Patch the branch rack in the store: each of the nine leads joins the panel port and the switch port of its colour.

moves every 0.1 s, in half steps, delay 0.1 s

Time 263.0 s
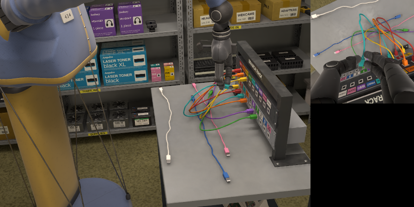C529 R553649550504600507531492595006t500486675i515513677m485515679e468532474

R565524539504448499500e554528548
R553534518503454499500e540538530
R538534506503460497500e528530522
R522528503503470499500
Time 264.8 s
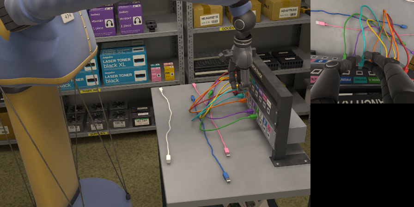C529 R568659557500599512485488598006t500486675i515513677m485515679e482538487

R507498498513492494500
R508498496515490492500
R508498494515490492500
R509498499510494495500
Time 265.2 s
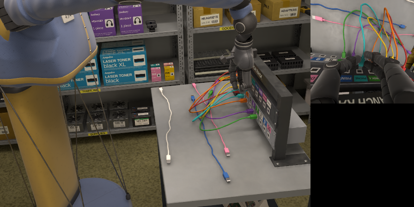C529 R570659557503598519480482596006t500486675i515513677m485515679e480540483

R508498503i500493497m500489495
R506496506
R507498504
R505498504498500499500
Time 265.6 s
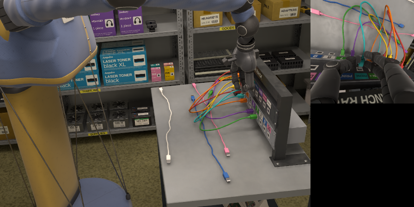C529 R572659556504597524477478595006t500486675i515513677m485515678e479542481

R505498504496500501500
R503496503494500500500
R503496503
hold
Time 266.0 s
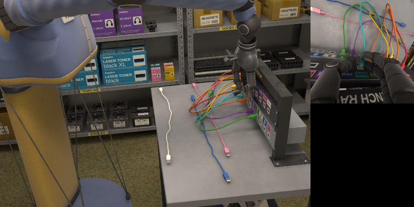C529 R573659557504598521477480595005t500486675i515512676m485515678e480541483

R499496502498500499500
hold
hold
R499498504
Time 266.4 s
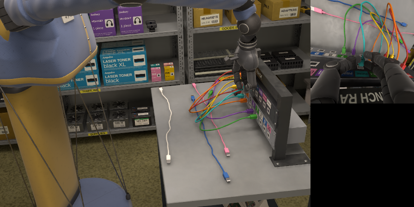C529 R574659557504598520477481595005t500486675i515512676m485515678e481541484

Rt500511495i500493497m500487495
R503496503t500512495i500492497
R508496503m500486495
R509496503
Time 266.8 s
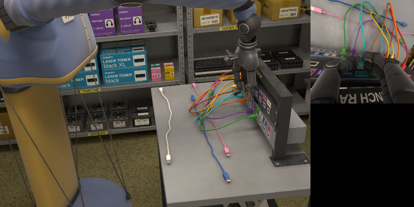C529 R574659557504598520477481595005t500486675i515512676m485515678e481541484

R514496503
R518498504
R521498505
R522498503
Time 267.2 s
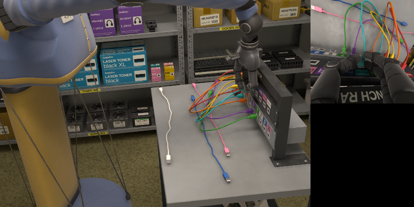C529 R575659557504598520477481595005t500487675i515512676m485516679e482541485

R522498503
R522498503
R521498505
hold
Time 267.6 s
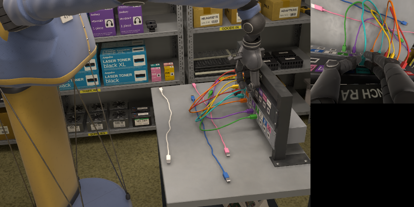C529 R576659557503598520477481595005t500487675i515513676m485516679e483542487

R516498503
R505498504
R497498503e491498489
R493498502e491498489
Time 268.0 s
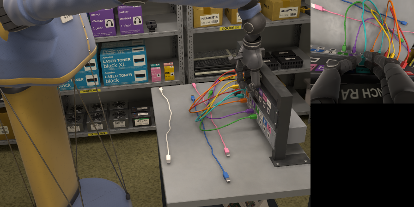C529 R576659557503598520477481595005t500487675i515513676m485516679e483542487

R491498503e491500489
hold
hold
R497496503
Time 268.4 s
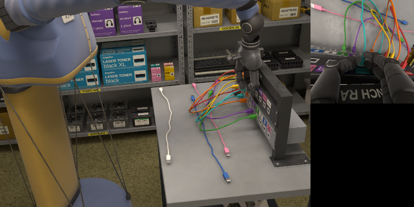C529 R576659557504598520477482595005t500486675i515512676m485515679e482541485

hold
hold
hold
hold
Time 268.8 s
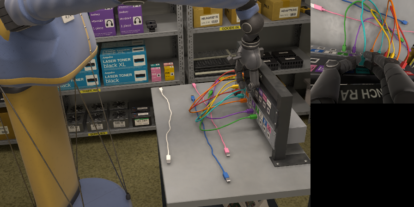C529 R576658557504598520477481595005t500486675i515512676m485515679e482541485

Rt500510496i500494498m500488495
Rt500503499i500500499m500495497
Rt500494501i500507501m500504499
Rt500491501i500510502m500506499
Rt500491501i500510502m500506500
Rt500495501i500505501
Rt500499500
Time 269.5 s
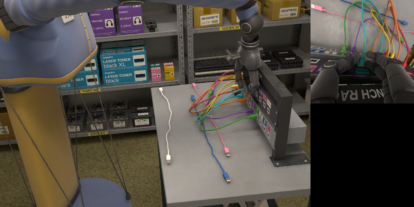C529 R576658557504598520477482596020t500478676i515521678m485520678e482540485

hold
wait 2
R495494503
R493488502
R489474501
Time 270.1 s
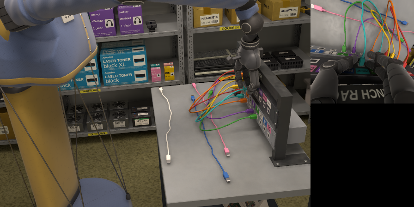C529 R575658557504598520477482596023t500477676i515522678m485522678e482540485

R483458501
R470448494500504500500
R453450482499512502500
R444460460497526501500
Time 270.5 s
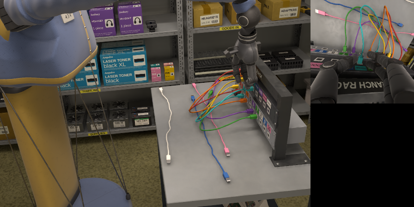C529 R572651556505598520478482596023t500477676i515522678m485522678e478537482

R447474438496542501500e445492445
R454486423495552503500e445498445
R460492419494556504500e450508449
R462498418494558504500e454510455
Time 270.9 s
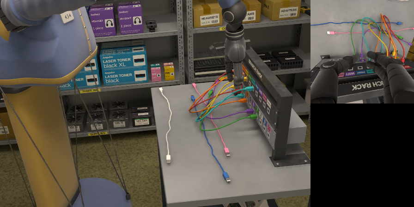C529 R561646544509598516504484599023t500477676i515522678m485522678e466534471

R464508418492560504500
R467522423494560504500
R468542432494560506500
R475562443494560506500e493538483
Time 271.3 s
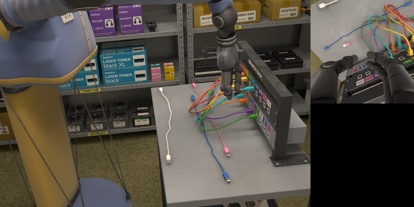C529 R554648526512599508545488588023t500477676i515522678m485522678e456537461

R482574458496560507500e505542491
R487584470496560505500e515546499
R490586480496560505500
R491586489498558506500
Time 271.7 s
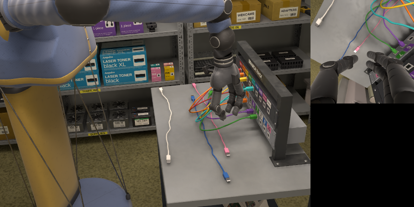C529 R550663516508600500579493561023t500477676i515522678m485522678e456545459

R494580494498558506500
R497568495498556506500
R498554499500552506500e527540515
R497538501501540504500
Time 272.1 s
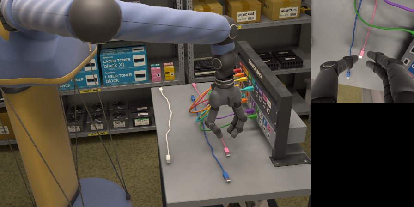C529 R549680513503600497597498523023t500477676i515522678m485522678e461556460

R499524504499526502500
R497514501500514500500
R497506503500506500500
hold
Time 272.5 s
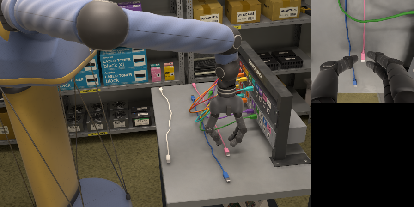C529 R549687513500600497600500501023t500477676i515522678m485522678e464561462

hold
hold
R499498502
hold
hold
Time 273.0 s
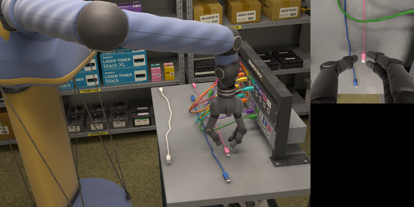C529 R549687513500600497600500501023t500477676i515522678m485522678e464561462

hold
R500502506
R504510508500498500500
R504520508
R503528505498496499500
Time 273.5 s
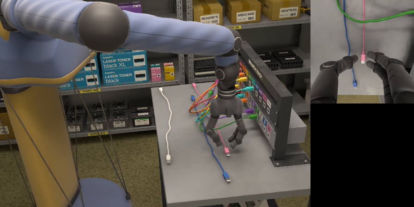C529 R549689514500600497600500501023t500477676i515522678m485522678e465562462

R501526504
R499518504
R499508504
R497502503
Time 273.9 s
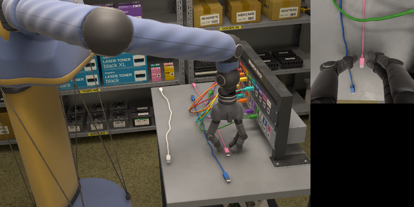C529 R550694514500600496600500503023t500477676i515522678m485522678e466565463

R497502503
hold
Ri500500501
hold
Rt500503501i500497501m500496500
Rt500504500i500496500m500495500
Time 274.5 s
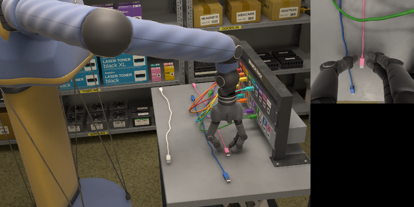C529 R550695514500600496600500503022t500477676i515522678m485522678e466565463

R497504503t500505500i500495500m500495500
Rt500506500i500494500m500495500
Rm500495500
Rt500506500i500495500
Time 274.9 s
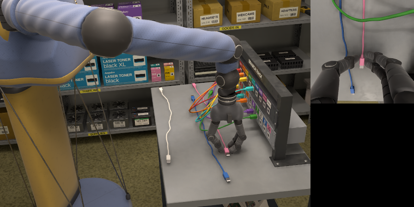C529 R550694514500600496600500503014t500481677i515518678m485517678e466565463

Rt500503498i500499499m500498499
Rt500508496i500496498m500495497
Rt500514495i500492497m500489496
Rt500513495i500492497
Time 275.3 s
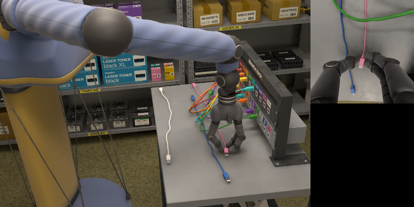C529 R549695514500600496600501503009t500483677i515514678m485515678e466565464

hold
Ri500492497m500489496
hold
hold
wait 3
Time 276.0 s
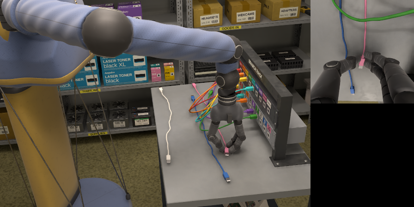C529 R550695514500600496600500503006t500485676i515513677m485515678e466565463

hold
R499500502
R499494502
R499484502
R497472501500498500500
R497460503500492500500e496478499
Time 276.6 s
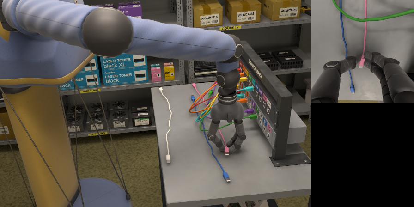C529 R550694514500600496600500503006t500485676i515513677m485515678e466565463

R497454501501486498500e494474498
R500452500501472498500e489470494
R501452498501460498500
R501450498501454498500
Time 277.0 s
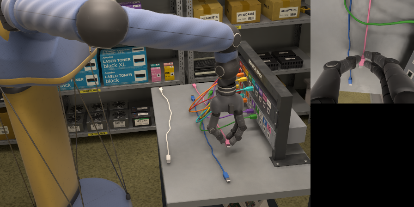C529 R550686514501600497599499514006t500485676i515513677m485515678e464559462

R501450496501452496500
R504452495503450497500
R506452494503448499500e487470496
R515458492503450499500e495470503
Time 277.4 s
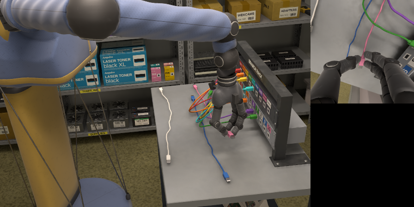C529 R551675513505600500586496551006t500485676i515513677m485515678e460553460

R524464491501450496500
R533480490503450499500
R542494489503450499500
R544506494503450499500
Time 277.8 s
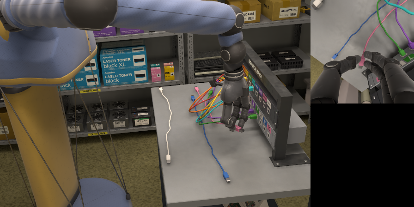C529 R557669510505600503562494579006t500485676i515513677m485515678e459547461

R542510499503450497500e530500525
R539514503503450497500
R537518504503450497500
R532522505503450499500
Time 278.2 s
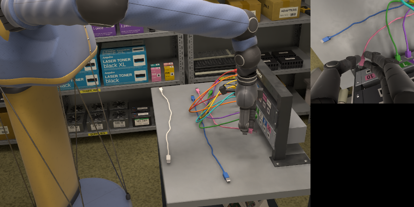C529 R566673509504600508529491595006t500485676i515513677m485515678e465547466

R527524503503452499500
R518522504503456499500
R511518504503462499500
R506512502503472499500
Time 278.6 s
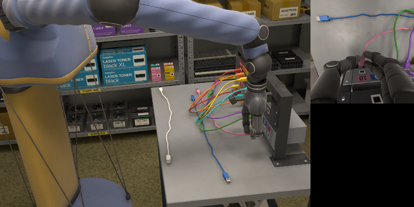C529 R571678510501599511497489599006t500485676i515513677m485515678e471549471

R504506501500482500500e516502516
R501502503
hold
hold
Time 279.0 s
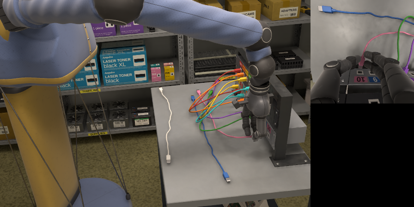C529 R572680510500599512485488598006t500485676i515513677m485515678e474549473

R499498502501500498500
hold
hold
hold
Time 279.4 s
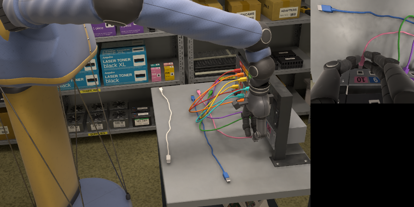C529 R572680510500599512485488598006t500485676i515513677m485515678e473549473

hold
hold
R499496504
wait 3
R506496502503492497500
R514494503508486496500
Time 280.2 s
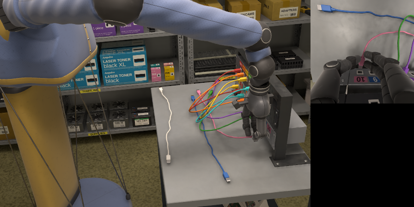C529 R572680510501599512485488598006t500485676i515513677m485515678e474549473

R515494501508490496500
R512496502
R508496503
R507496504498500499500
